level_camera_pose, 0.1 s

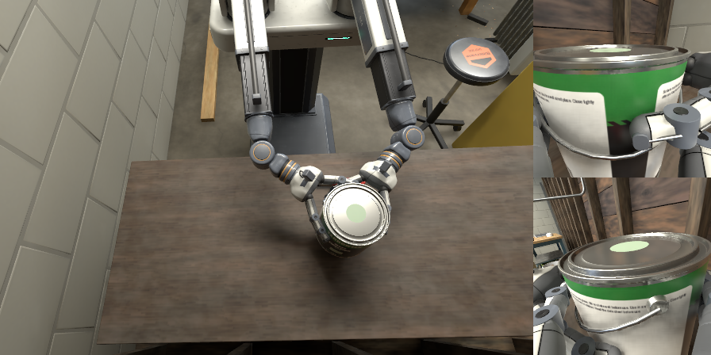R 160 708 243, 82 13 -55, -56 9 -82, 126, tips 0 -65 148, 12 89 139, -12 90 138. L 181 730 245, -65 13 -75, -75 5 66, 126, tips 0 67 148, 12 -88 139, -12 -86 141. Camera 885, -4 91 42, 100 5 0
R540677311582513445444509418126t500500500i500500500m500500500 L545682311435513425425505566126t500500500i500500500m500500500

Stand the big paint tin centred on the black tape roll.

R544680312584512447446508416122t500523504i500462514m500460514 L542685312432512427428508569121t500476504i500538513m500537512
